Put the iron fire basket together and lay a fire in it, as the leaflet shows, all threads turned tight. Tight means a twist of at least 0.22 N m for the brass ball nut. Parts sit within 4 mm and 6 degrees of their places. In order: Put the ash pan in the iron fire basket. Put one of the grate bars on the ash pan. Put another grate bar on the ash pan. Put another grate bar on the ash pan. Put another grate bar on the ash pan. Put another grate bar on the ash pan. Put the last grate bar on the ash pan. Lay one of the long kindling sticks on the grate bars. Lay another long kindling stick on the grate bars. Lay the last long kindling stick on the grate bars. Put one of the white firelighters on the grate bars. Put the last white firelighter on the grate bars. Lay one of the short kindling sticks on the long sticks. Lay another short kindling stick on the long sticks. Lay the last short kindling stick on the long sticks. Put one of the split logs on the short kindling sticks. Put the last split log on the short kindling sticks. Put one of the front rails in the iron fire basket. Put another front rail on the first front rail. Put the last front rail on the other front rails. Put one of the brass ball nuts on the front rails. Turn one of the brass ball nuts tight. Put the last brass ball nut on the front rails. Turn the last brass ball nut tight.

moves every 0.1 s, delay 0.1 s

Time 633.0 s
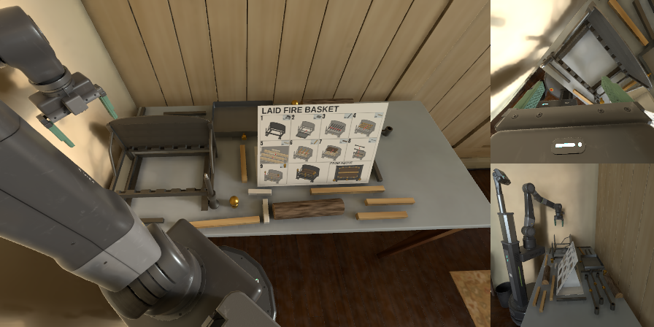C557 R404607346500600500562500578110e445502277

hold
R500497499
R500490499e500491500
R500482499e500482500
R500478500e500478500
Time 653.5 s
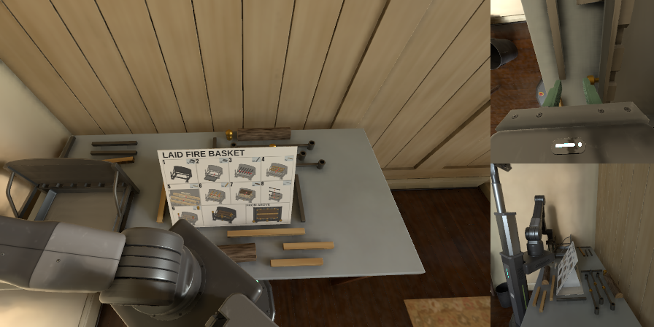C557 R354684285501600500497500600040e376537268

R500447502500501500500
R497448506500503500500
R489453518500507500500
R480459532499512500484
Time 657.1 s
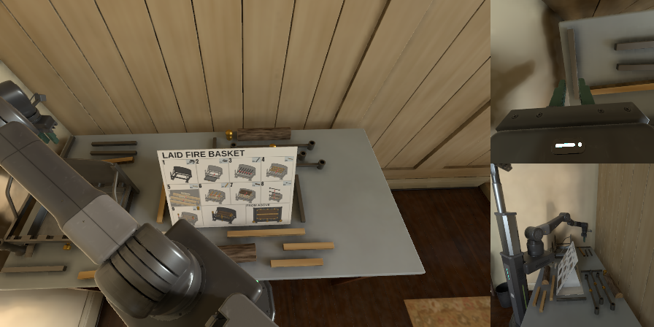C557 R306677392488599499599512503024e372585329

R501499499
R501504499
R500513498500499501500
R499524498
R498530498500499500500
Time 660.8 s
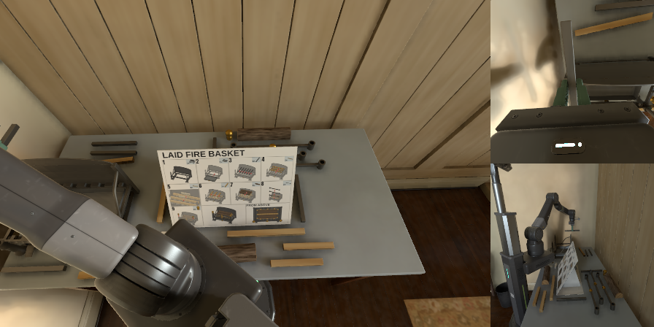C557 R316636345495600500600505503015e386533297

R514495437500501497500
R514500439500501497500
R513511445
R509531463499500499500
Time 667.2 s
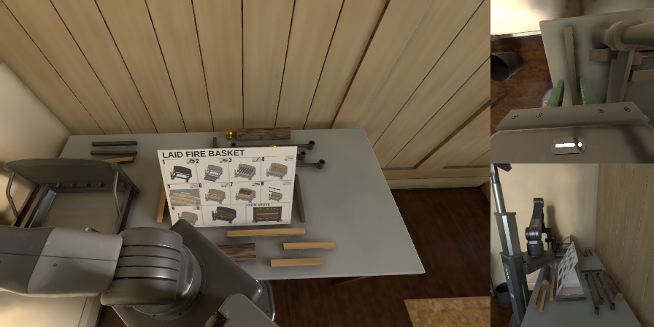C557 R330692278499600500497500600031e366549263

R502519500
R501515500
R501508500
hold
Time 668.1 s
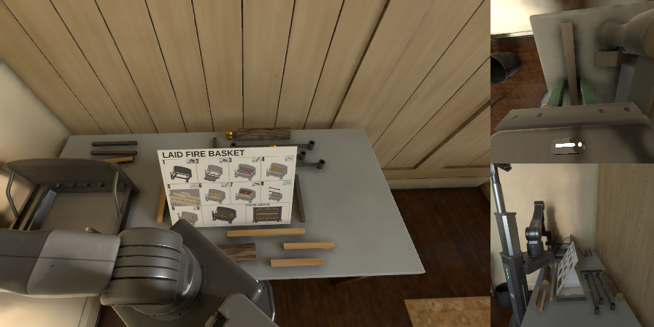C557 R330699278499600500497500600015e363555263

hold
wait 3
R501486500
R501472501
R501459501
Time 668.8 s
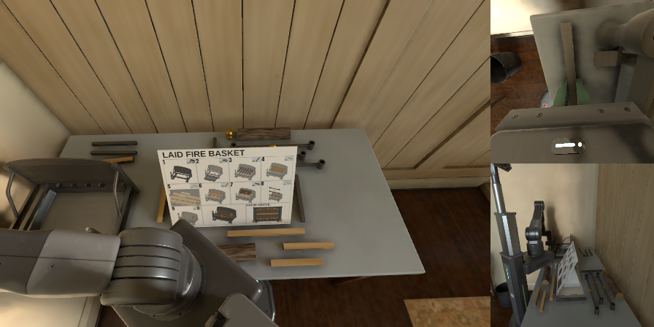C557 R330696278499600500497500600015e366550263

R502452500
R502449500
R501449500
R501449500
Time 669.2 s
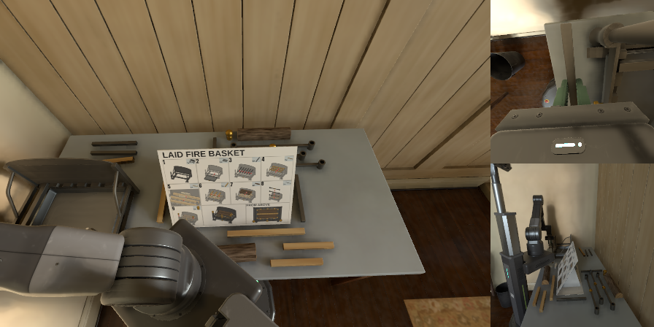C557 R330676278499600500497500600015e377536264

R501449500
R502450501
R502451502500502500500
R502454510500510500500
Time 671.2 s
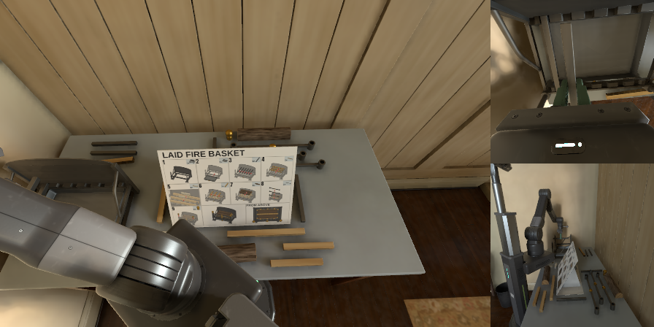C557 R335657315500600500600500500015e387528284

hold
R501510505
R501522510
R501532513
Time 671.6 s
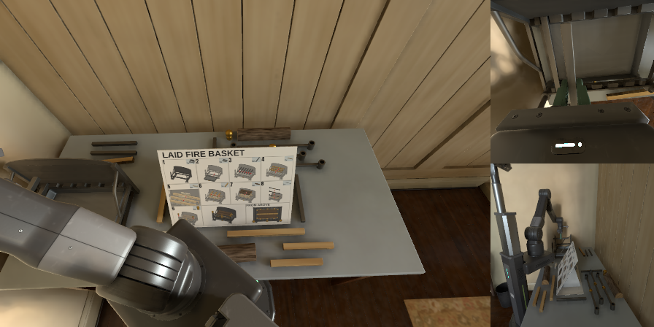C557 R335660316500600500600500500015e384531286

R500535514
R501534511500500499500
R501529507
R501521502
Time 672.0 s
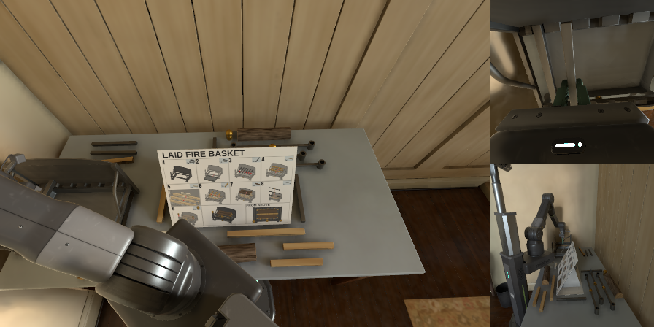C557 R335675321501600500600499500015e376541291

R501513500
R502507499
hold
R502500499
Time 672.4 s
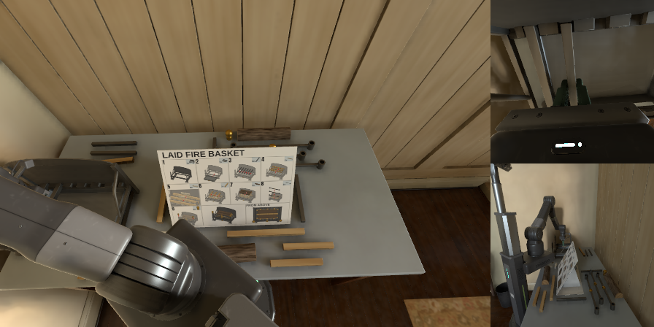C557 R334681322500600502600500501015e374544291

hold
R501498500500500500500
hold
hold
hold
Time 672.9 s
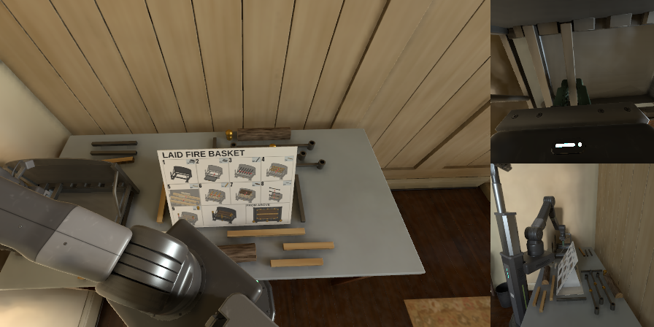C557 R334681322501600502600499501015e374544291

R501499500500500500511
hold
hold
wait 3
R501487499499500500500
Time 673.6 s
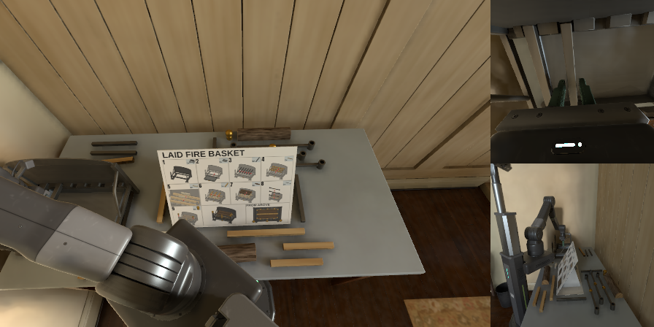C557 R334681322501600502600499501026e374544291

R502473499
R505459500
R509451501
R518448501501500500500
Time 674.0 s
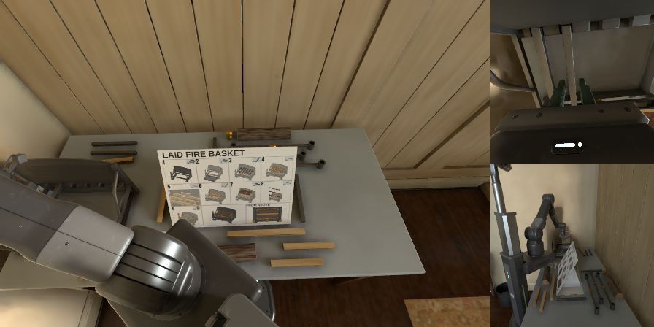C557 R335668322501600501600499501026e383533289

R528451501502500500500
R539457501502500500500
R548464502503500500500
R556473502504500500500
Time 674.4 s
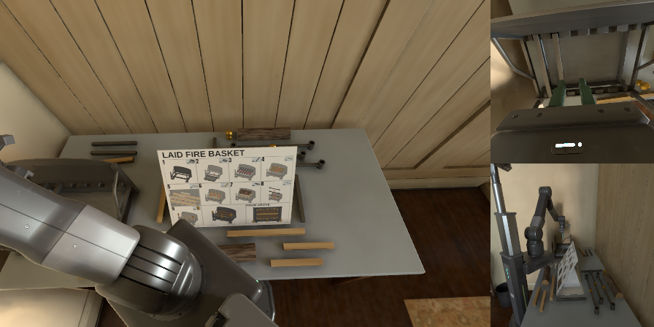C557 R349648322500600503600500501026e401518285

R561479502504500500500
R562481502504500500500
R563482502504500499500
R564483503504500499500
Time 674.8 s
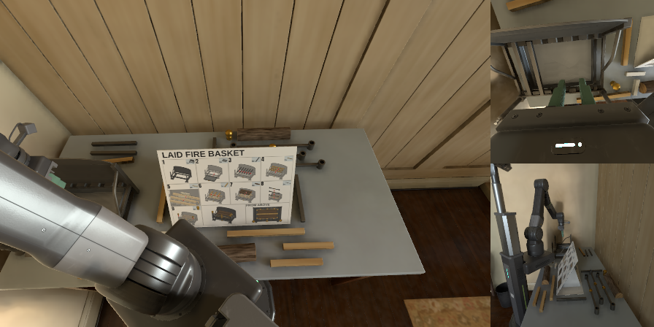C557 R374639323499600510600500501026e422508280

R563484504504500500500
R563485507504500500500
R563487511505500499500
R562490516505500499500
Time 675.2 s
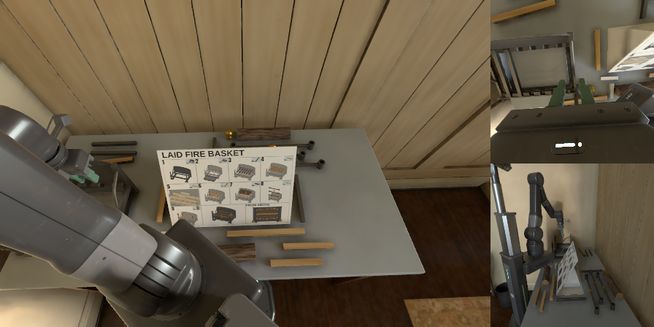C557 R401632326499599515600501501026e443502273

R561493520504500499500
R560497524504500500500
R560499526505500500500
R561500523505500499500
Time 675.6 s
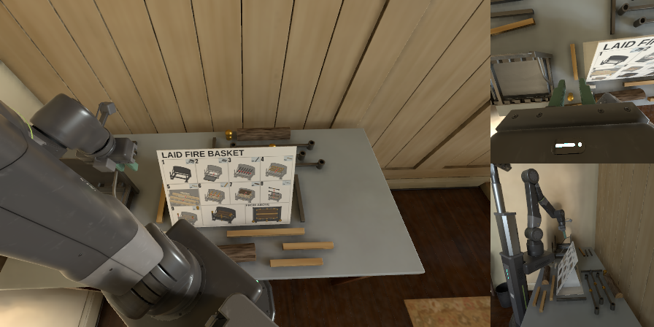C557 R427630335499598521600501502026e453501269

R563500518504500499500
R564500511504501499500
R565500505505501499500
R565499498505500499500
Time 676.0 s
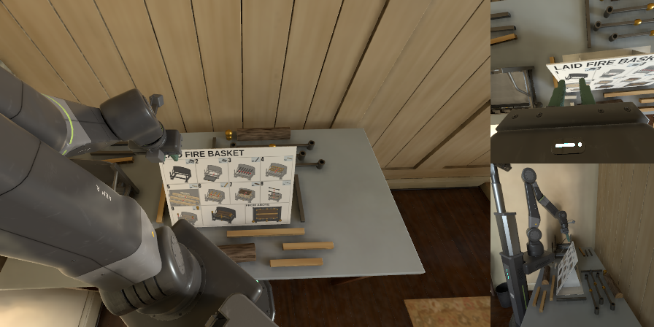C557 R454630341499596527600501501026e455501267

R565499493504500499500
R563500489504500499500
R561502485504500499500
R561506485504500499500
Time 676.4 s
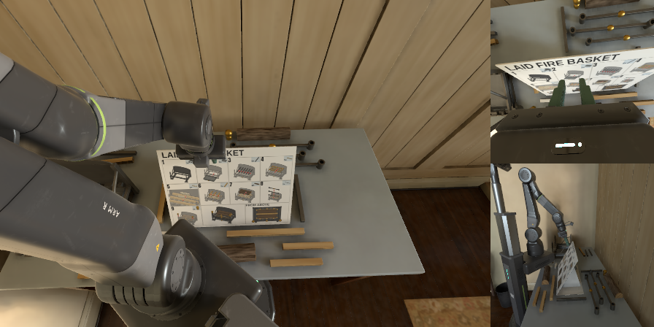C557 R481630337498594534600501502026e456501267

R562511488504501499500
R563516492504501500500
R563519494504500500500
R562522496504500499500
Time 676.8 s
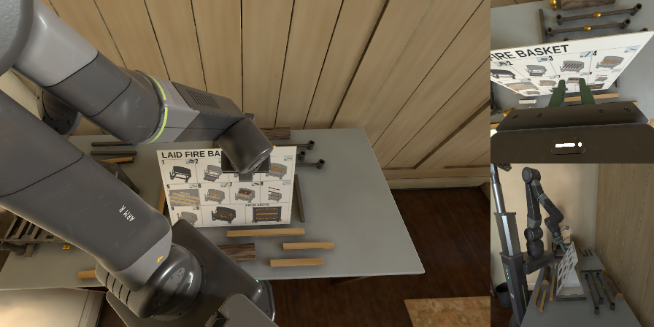C557 R507635332498592540600501502026e469503281

R561524497504500499500
R558528498504500499500
R556532498504500499500
R550538499504500500500
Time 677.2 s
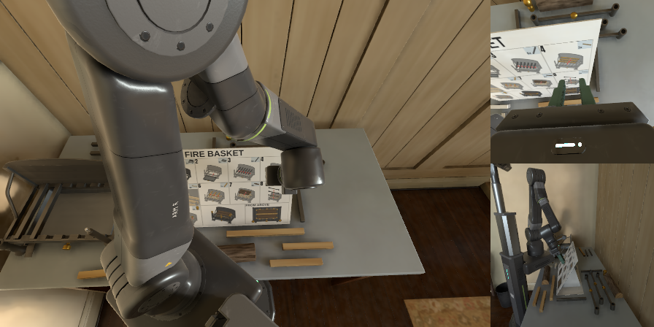C557 R532646331498589545600501502026e495512291

R544544499503501500500
R532550499502501499500
R521552499502500499500
R510543499
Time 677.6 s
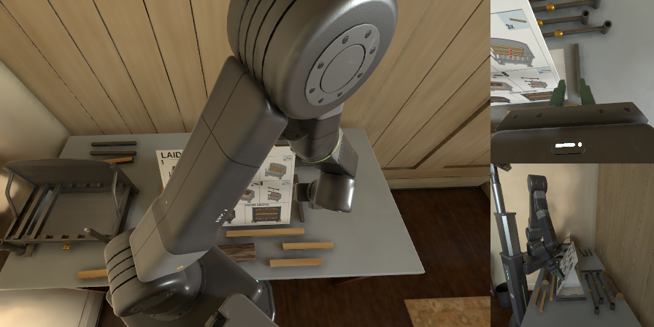C557 R549666330498587549600501502026e520529297

R502530499
R499515499
hold
R499500500
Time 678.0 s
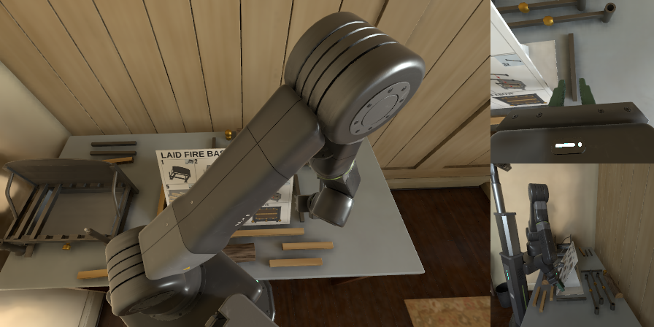C557 R551678330498587549600501502026e526536298

hold
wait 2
R498499500
R497499500
hold
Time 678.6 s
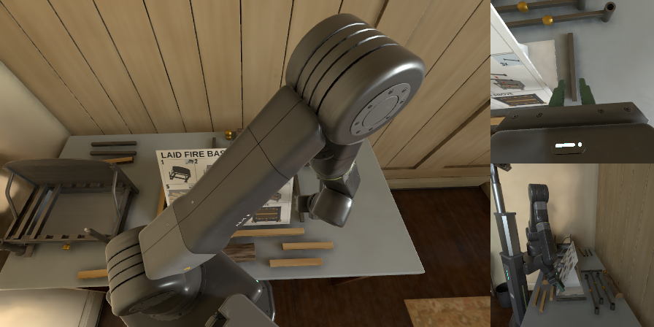C557 R551678330499587549600501502026e526536299

R498499500
hold
hold
R500508508500501500500
R501518514
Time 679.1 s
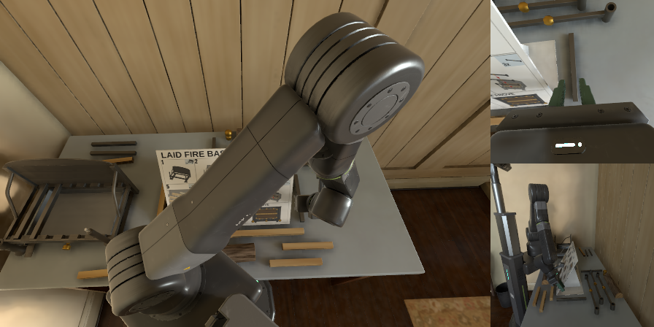C557 R551679331499587549600501501026e527537300

R501524512
R500525504
R499525500
R499525499
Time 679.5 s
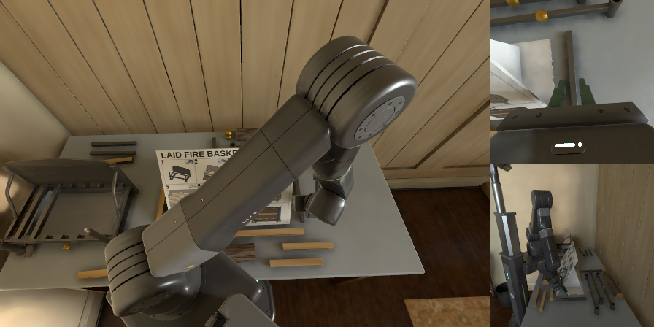C557 R552690334499587549600501501026e533546304

R498524499
R499521500
R499512500
hold
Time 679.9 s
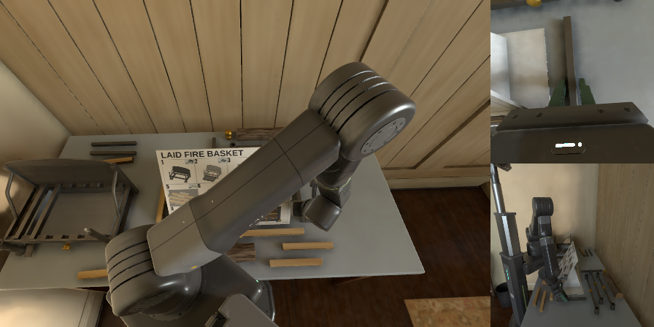C557 R552698334499587549600501501026e538554305

hold
R499500500500501499474
hold
R499500500500500500500
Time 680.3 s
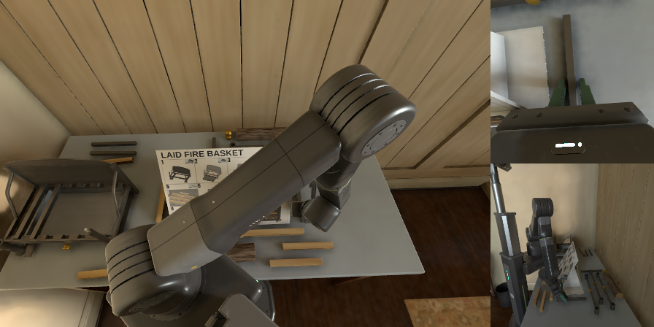C557 R552698334500587549600500500026e538554305

hold
hold
hold
hold
hold
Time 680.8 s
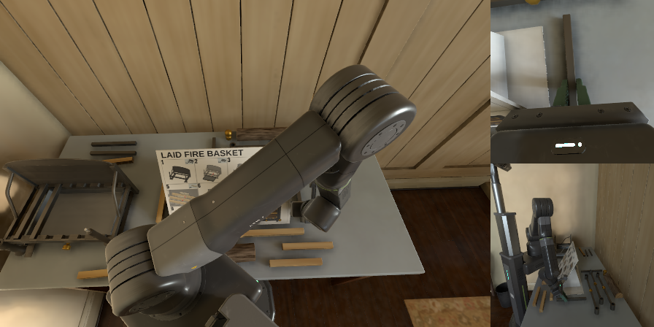C557 R552698334499587549600500501015e538554305

R498487500
R498472500
R499458500
R500450500
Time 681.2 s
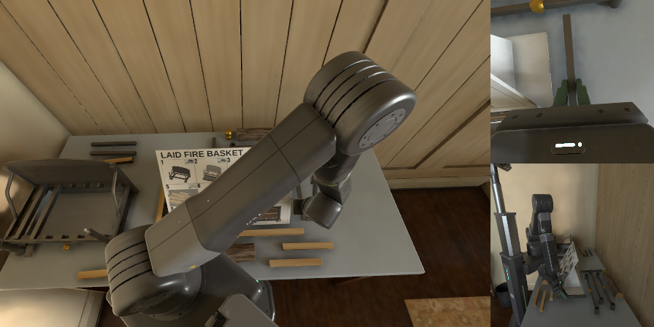C557 R551688334499587549600500501015e532545303

R500447500
R499447501
R499448500
R499448500
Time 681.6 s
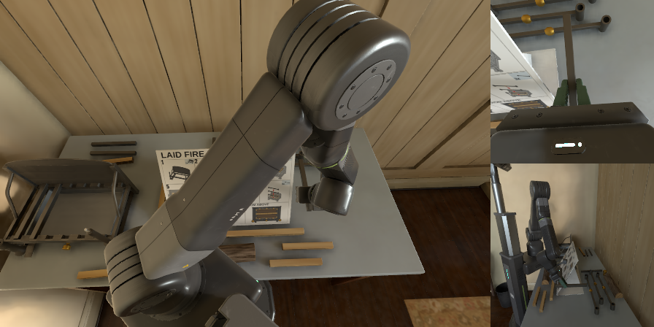C557 R552666334499587549600500501015e517527298

R499448501
R499448501
R499449500
R498449500
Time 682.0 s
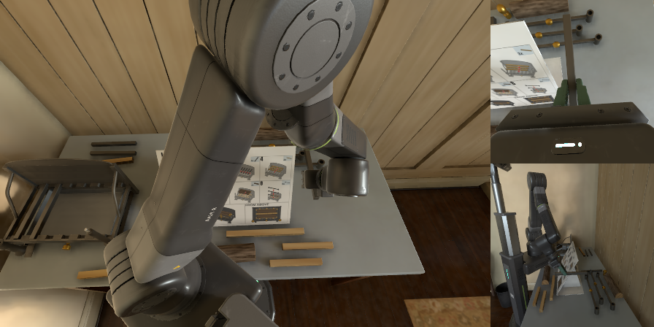C557 R552644334499587549600500501015e501515291

R488450502
R475454503
R457467505
R444480506
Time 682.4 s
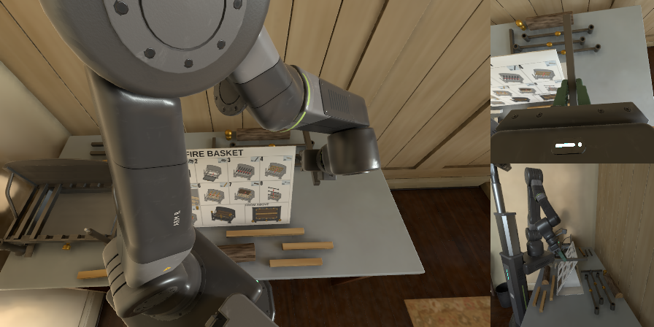C557 R542626335500587549600500501015e482506283

R438488507
R437489506
R437490506
R436490506
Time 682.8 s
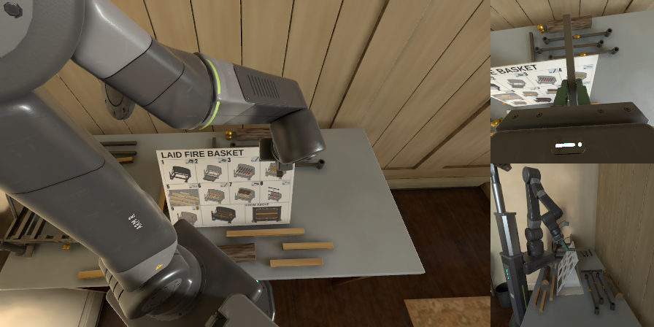C557 R515622338500587549600500500015e462502273

R436489506
R437489506
R439489506
R441490506
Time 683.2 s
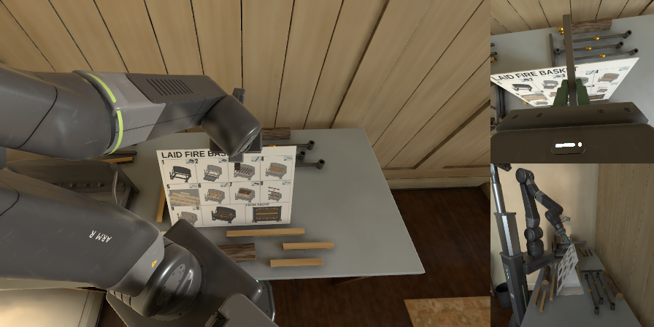C557 R489618341500587549600500500015e452502256

R442490506
R443490507
R442490507500500500500
R441490506
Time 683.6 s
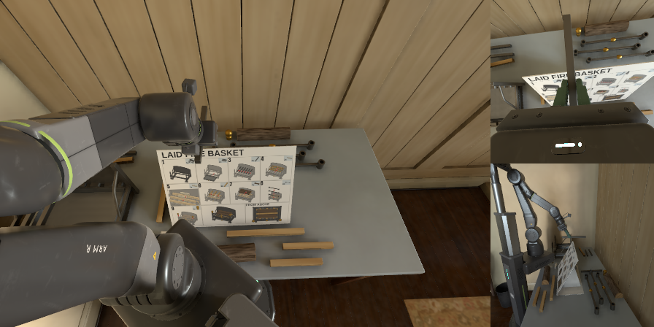C557 R465614343500588548600500500015e458503245

R457493504
R480496502
hold
R500499501501500500500
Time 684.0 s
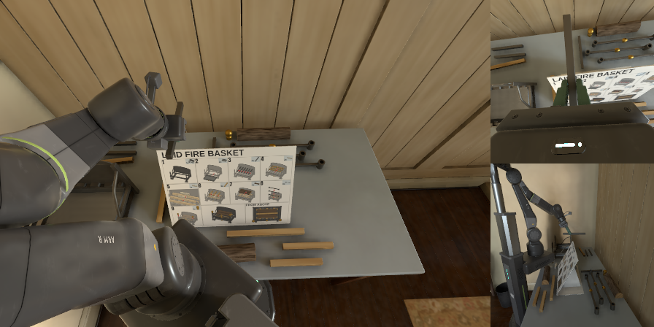C557 R453612344499588548600500501015e463504245

hold
R500499500501500500500
hold
R496499506
R489499515
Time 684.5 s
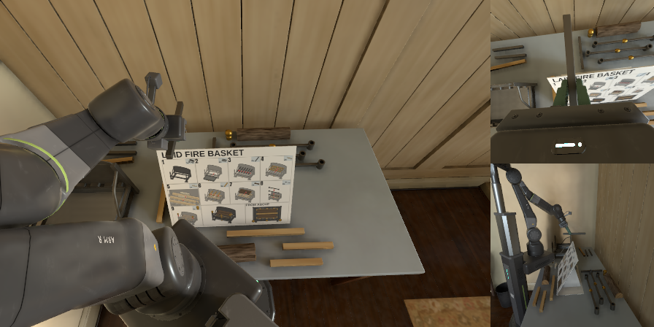C557 R453612344499587549600500500015e462503246

R477500523
R464500525
R454502517
R447503503
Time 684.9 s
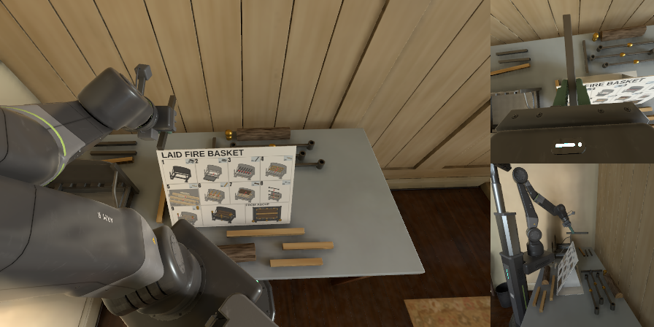C557 R442613353500587549600500500015e459502259

R445505489
R445505478
R446506472501499501500
R446506470
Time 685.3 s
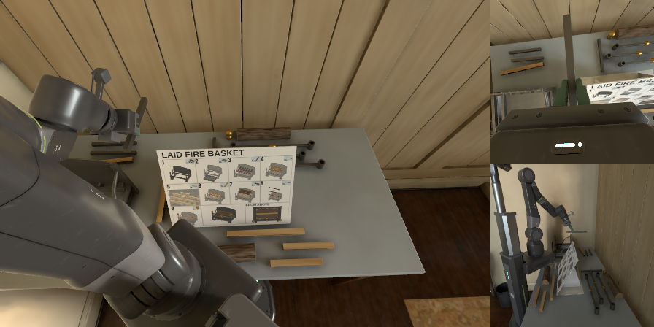C557 R419615348500587549600500500015e455501265

R446507470
R445507470
R446507470
R446506470
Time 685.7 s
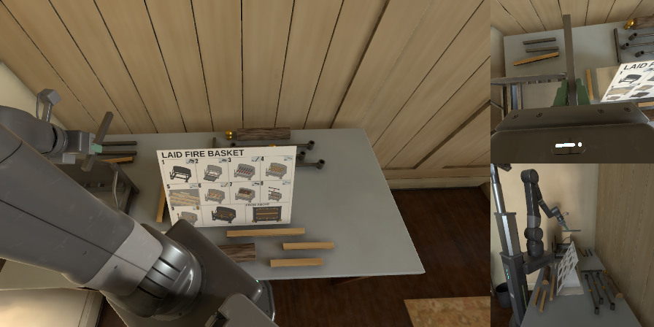C557 R395619335500587550600500501015e445502270

R447507470
R447509470501500500500
R449515472
R451523473
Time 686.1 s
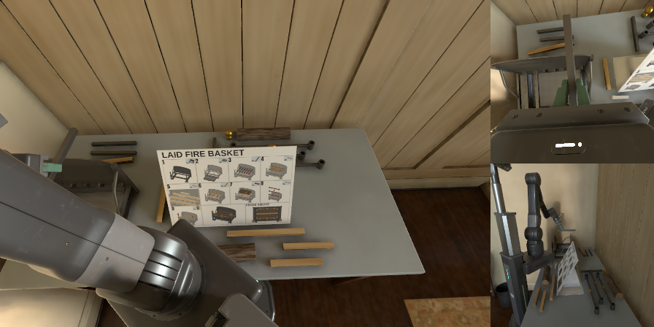C557 R372623323500587550600500500015e427505270

R455531477
R460539481
R468546486
R476550490
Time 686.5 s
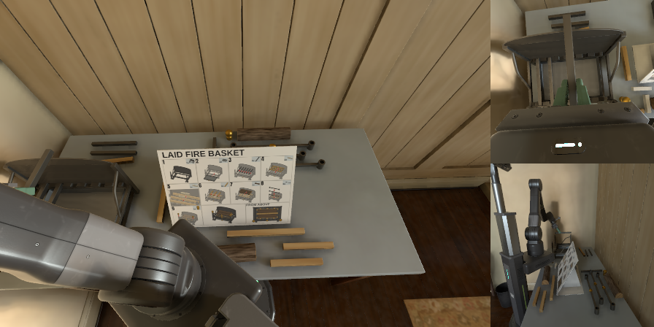C557 R354638314500587550600500500015e403515269

R484545494
R492534498500500501500
R498519500
R501507500
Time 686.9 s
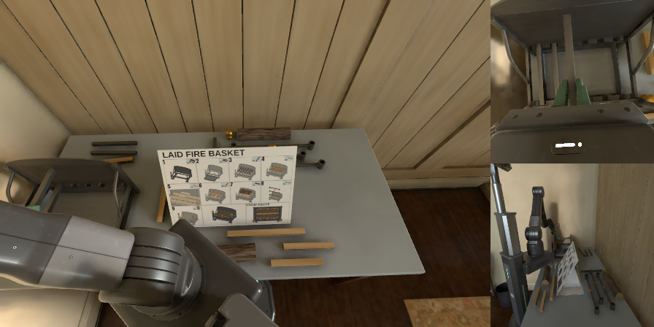C557 R348656312500587550600500501015e389525270

hold
hold
hold
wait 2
R503498500
